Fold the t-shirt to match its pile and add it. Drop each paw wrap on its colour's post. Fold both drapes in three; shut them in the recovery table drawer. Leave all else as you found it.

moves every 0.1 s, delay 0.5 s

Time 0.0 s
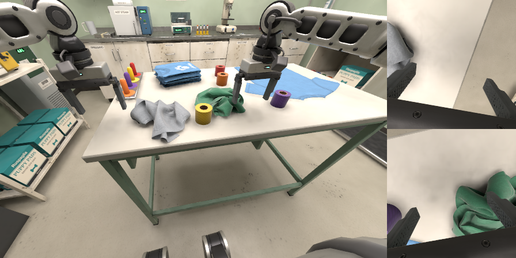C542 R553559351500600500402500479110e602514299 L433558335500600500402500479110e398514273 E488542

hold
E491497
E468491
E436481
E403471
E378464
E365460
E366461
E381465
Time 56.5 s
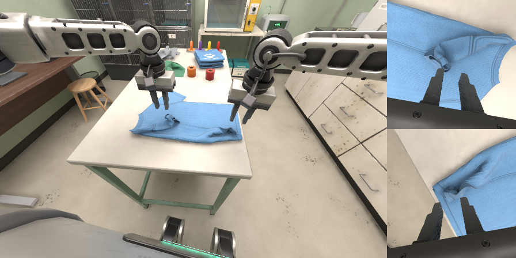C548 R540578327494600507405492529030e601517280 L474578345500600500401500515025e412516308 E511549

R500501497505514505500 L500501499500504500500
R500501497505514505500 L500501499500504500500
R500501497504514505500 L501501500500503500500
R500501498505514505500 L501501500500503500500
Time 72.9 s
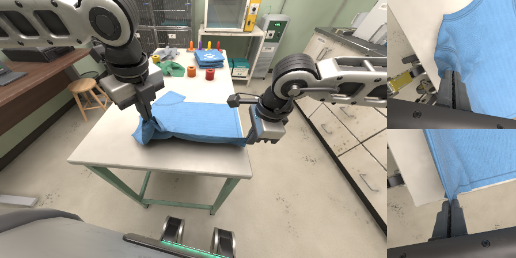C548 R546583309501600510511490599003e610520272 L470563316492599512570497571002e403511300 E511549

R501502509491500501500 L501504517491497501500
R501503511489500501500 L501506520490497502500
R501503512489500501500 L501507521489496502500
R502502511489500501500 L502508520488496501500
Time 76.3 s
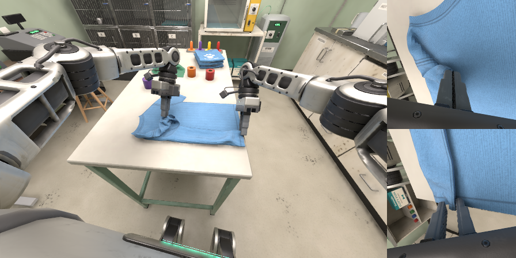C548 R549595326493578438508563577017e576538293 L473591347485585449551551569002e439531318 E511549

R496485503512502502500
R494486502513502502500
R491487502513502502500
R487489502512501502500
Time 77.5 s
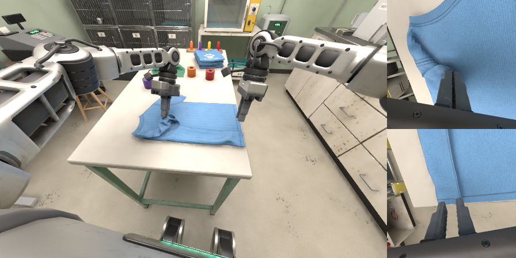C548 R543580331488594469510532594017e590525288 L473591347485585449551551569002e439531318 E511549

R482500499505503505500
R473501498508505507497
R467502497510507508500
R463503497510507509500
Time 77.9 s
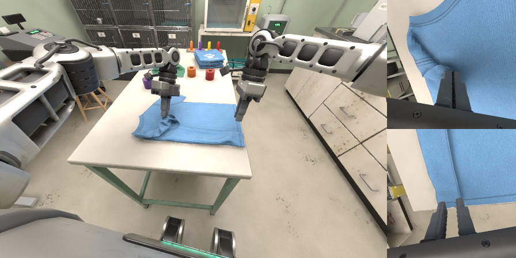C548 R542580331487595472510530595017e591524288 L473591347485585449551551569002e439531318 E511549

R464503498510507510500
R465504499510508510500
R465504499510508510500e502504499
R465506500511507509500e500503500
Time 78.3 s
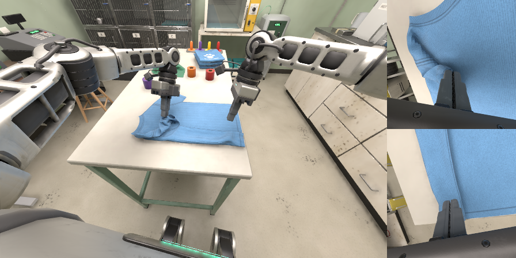C548 R533580331478596482514522597000e592525287 L473591347485585449551551569002e439531318 E511549

R465507500510506509500e495505503
R463510501506504506500
R463515502503502503500
R468522501
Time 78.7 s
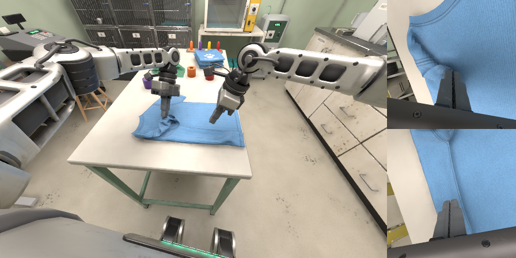C548 R517582330464593500523509597000e594528286 L473591347485585449551551569002e439531318 E511549

R477526501
R488524501
R497520500
R501510500
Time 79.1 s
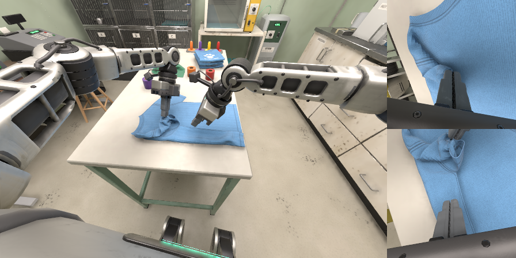C548 R501586330455588514530500596000e591529288 L473591347485585449551551569002e439531318 E511549

R501503500
hold
hold
L500499503
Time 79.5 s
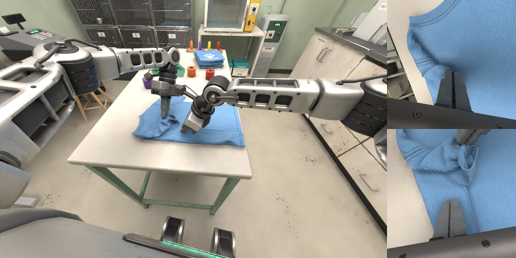C548 R493596331454588514530500595000e582535292 L473591347485585449551551569002e439531318 E511549

R500501500 L499498506501500500500
R500502500 L498499509502500500500
L497499511503500500500
L496499511503500500500
L496499511503501500500
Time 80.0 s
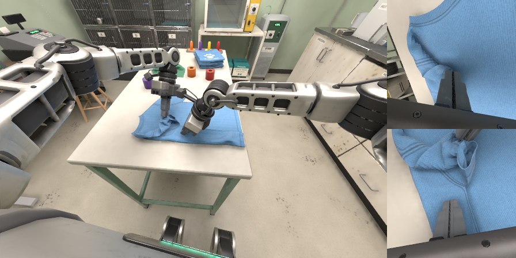C548 R493598331454588514530500595000e582536292 L473591347485585449551551569002e439531318 E511549

L496501511503500500500
L495502510503500500500
L494504510502500500500
L494505510502500500500
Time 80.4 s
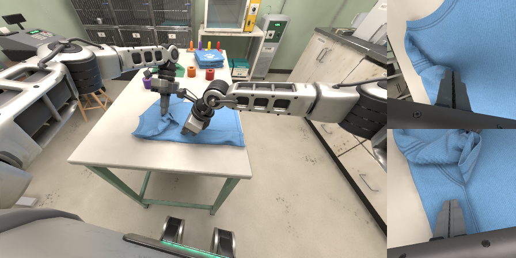C548 R493598331454588514530500595000e582536292 L472590351486586451551549571002e440531319 E511549

L495505507502500500500
L496503505502500500500
hold
L499501502
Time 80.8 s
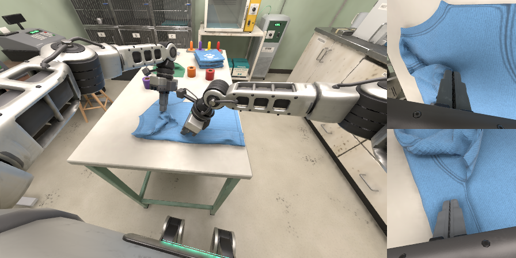C548 R493598331454588514530500595000e582536292 L470591355486588455551545573002e442531319 E511549

hold
hold
L499499501500500500523
hold
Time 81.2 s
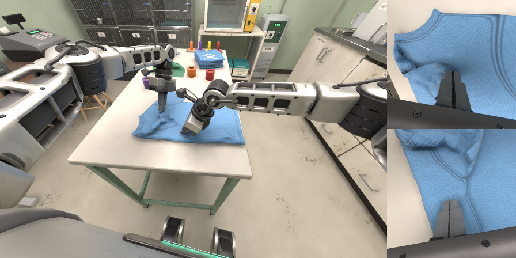C548 R493598331454588515530500595000e582536292 L469593358486589457551544574002e443532319 E511549

L500499500
hold
hold
hold
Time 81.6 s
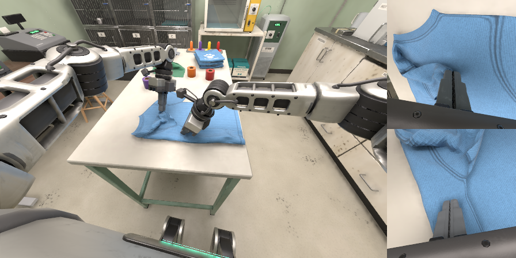C548 R493598331454588515530500595000e582536292 L469593358486589457551543574002e443532319 E511549

L502493504
L503485508
L503481507503497500500
L501482504506493500500
L498484501508490500500e475482497
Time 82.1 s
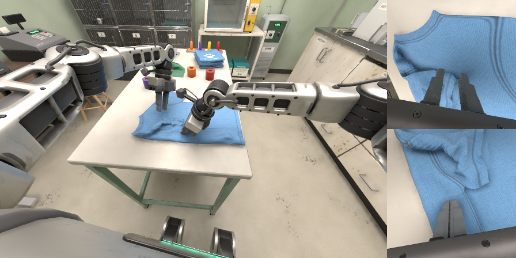C548 R493598331454588515530500595000e582536292 L468593358486589457551544574025e443532319 E511549

L498485499509489500500
L497486497509488500500
R500502500 L496488496509488499500
L495490494509488500500
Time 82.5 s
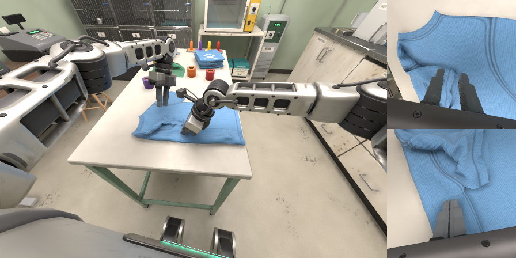C548 R493598331454588514530500595000e582536292 L469587360487590458550542575025e445530319 E511549

L493491492509488500500
L491493489510488500500
L490495486509489500500
L491498487507491500500
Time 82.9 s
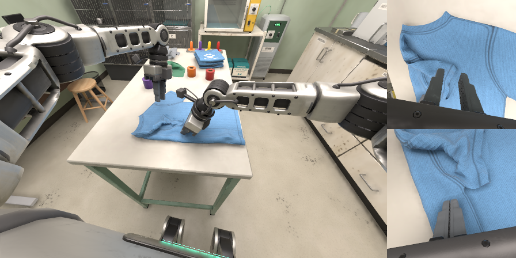C548 R493597331454588514530500595000e582536292 L469581360492595469537531587025e433523317 E511549

L494499490504494500500
L497500494502497500500
hold
hold
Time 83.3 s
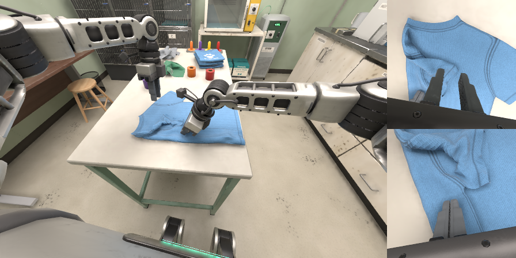C548 R493597331454588514530500595000e582536292 L466577357497598483520517596025e419519312 E511549

hold
L503501492500502497492
L506501483500504494500
L508503475500507492493e483501489
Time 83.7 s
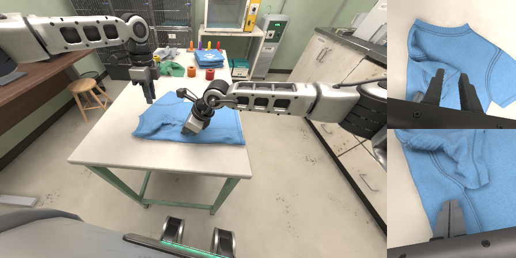C548 R493597331454588514530500595000e582536292 L463576352499600490511510599025e411518308 E511549

L510505471500508490500
L510506471500509488497
L508508474500509488500
L507510479500509489497
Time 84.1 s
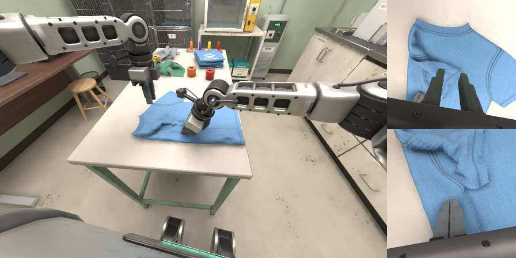C548 R493597331454588514530500595000e582536292 L463576351500600490512510599016e410518307 E511549

L505511483500508489500
L503513488499507490500
L501516491500506492500
L501522494500504495500
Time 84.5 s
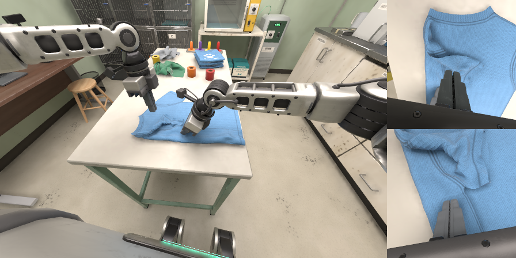C548 R493598331454588514530500595000e582536292 L467578339514599490524506597001e402520302 E511549

L500526496
L499524499
L496518501
Re500501500 L487511504e496500496
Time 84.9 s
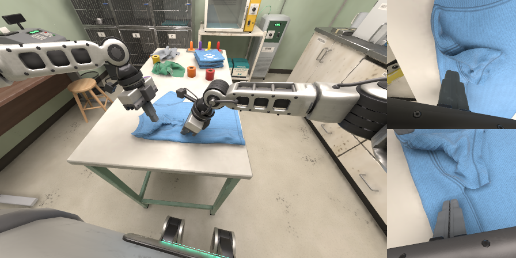C548 R493598331454588514530500595000e582536292 L469583331528595488536502593000e395525297 E511549

L478505508
L474502510
L474501511
L474501511
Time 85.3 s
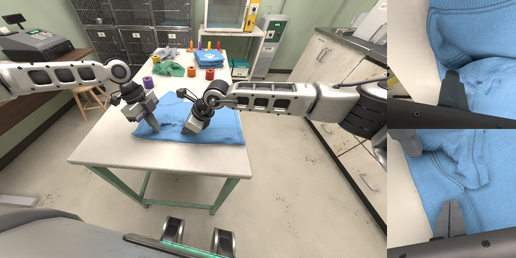C548 R493598331454588514530500595000e582536292 L469593329532594486540500592000e394529296 E511549

L475501512
L478500512
L482499512
L486496512
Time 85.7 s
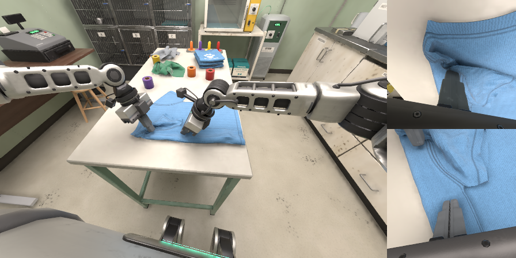C548 R493597331454588514530500595000e582536292 L461596332532594487540500592000e391529293 E511549

L490491512
L493482512
L494477512
L496479510
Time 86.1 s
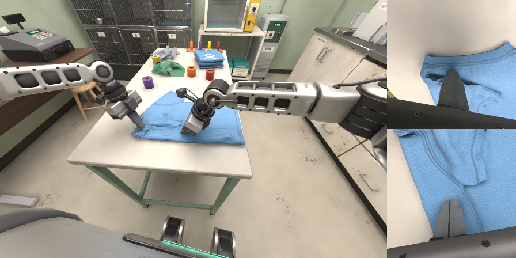C548 R493597331454588514530500595000e582536292 L451596338532594486540500592000e389530290 E511549

L499485507e503492503
L500492503
hold
hold
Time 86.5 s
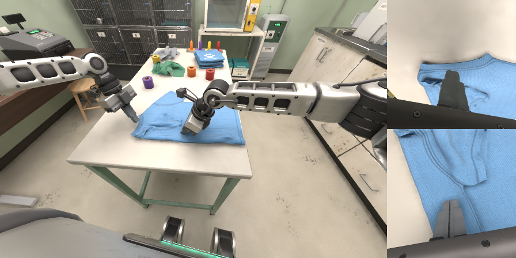C548 R493597331454588514530500595000e582536292 L446591343532594486540500592000e389529290 E511549

R501500500 L502500506500496500529
R501497500 L504499513500493499500
R502494500 L506497519500489498500
R502492500 L508497523500487497500
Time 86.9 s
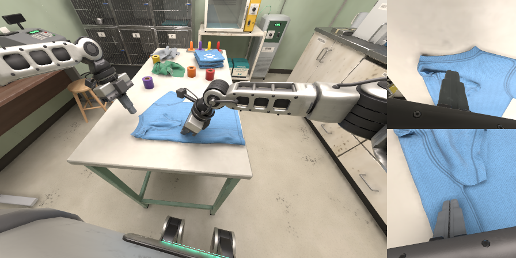C548 R493598331454588514530500595000e582536292 L445585346532594486540500592000e390527292 E511549

R502491500 L509497524499486497500
R502491500 L508497525499485498500
R502490500 L508497525500485498500
R502490500 L508496525501486497500
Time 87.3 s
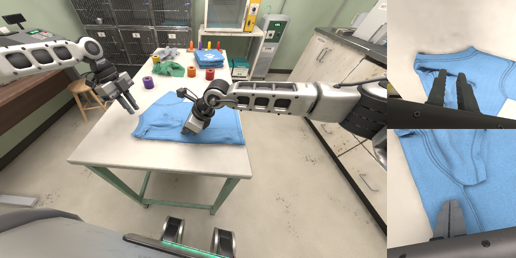C548 R493597331454588514530500595000e582536291 L446584348533594488535500594029e391527293 E511549

R502491500 L508496524500486497500
R502492499 L508497524500486497500e512497511
R502493500 L506498519500489498500
R501495500 L504498513500492499500
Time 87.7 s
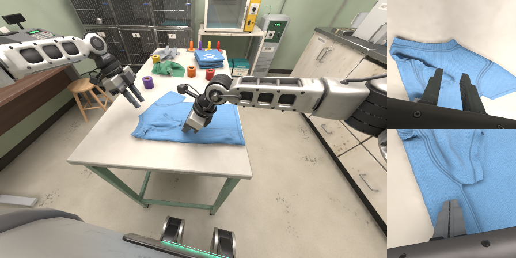C548 R494594331454588514530500595000e583534291 L449583359538592494514500599029e396527297 E511549

L502499506
R500499500
L500500500
hold
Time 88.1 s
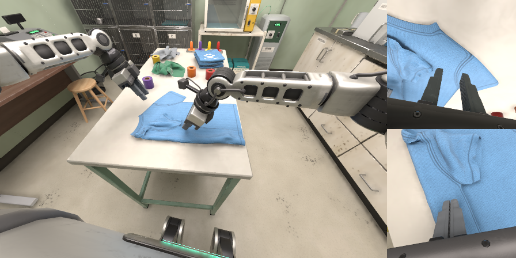C548 R495589330454588514530500595000e584532291 L453581369542590503493500600029e401527302 E511549

R502501501500501500529 L500500501
R509501506500503499500 L503501504500498500500
R517501513499505499500 L507503508501496499500
R526500521498507498500 L511505513501494498500
R532501525498509497500 L513505516501492498500
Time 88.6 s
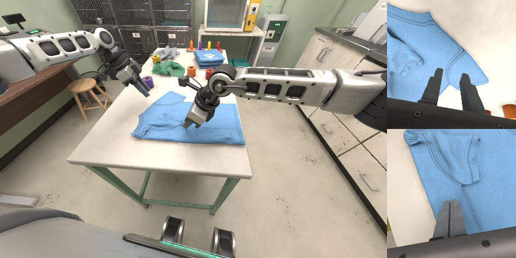C548 R495588330454588514530500595000e585531291 L454581373543590506486500599029e402526303 E511549

R535501527498510497500 L514506517501491499500
R536502527498510497500 L514506518501491499500
R536501528498510496500 L513506518501492498500
R536501527498510496500e503495499 L513506517501492498500
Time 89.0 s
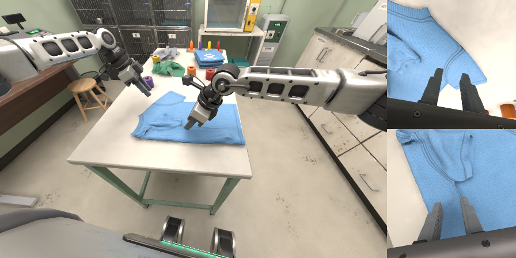C548 R499588333456588516534500594030e586531290 L455581374543590508483500599029e404527304 E511549

R536501527498510497500e501495500 L514506517501492498500
R536501527498510497500 L514505517501492498500
R536502527498510496500 L514506518500491498500
R535502527498510496500 L513506518501491498500
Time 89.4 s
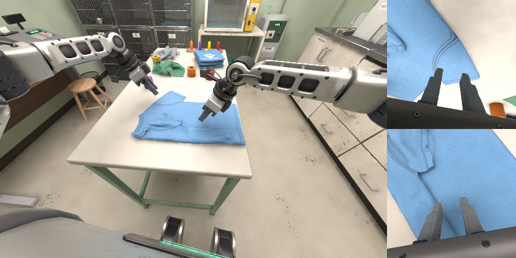C548 R514588345462591519547502588030e590531288 L461584382544589514471499596029e409528308 E511549

R535501528498510497500 L514505517501492499500
R534501526499509497500 L513505517501492499500
R527501521499507497500 L511504513501494499500
R518501514499506498500 L507503509501496499500
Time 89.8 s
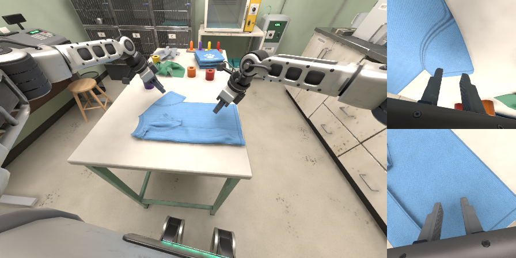C548 R530589356469593521560502580030e590530288 L467587389545587520460499591029e416531312 E511549

R509500507 L503501505
L501501502500499500500
L500500500
hold
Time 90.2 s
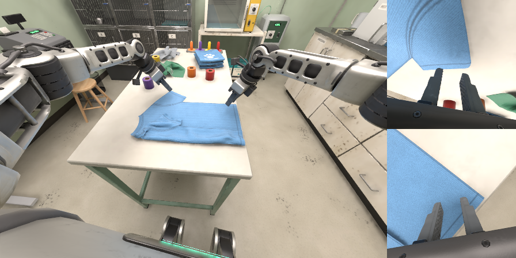C548 R545590368477595522571501571030e586531290 L473589397544586527448500586029e425533315 E511549

hold
R499502501 L499502501
R499505502 L499504502
R498508502 L499507502
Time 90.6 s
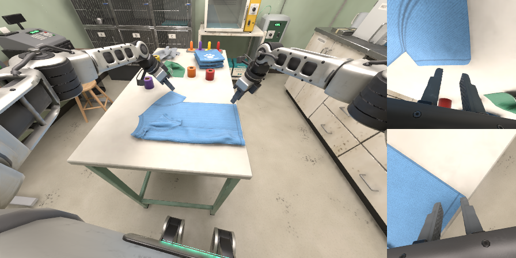C548 R551590372480596522575501567030e583531291 L475590399543585529445500583029e428534316 E511549

R498510502 L498509502
R498511502 L499510502
R499511501 L499509502
R499510501 L500510501
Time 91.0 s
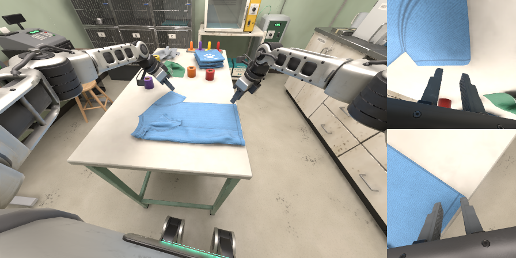C548 R550590372480595522575500567030e583531291 L475590400543585529445500583029e428534316 E511549

R500510500 L500510501
R500508500 L500508500
R500506500 L500505500
L500503500
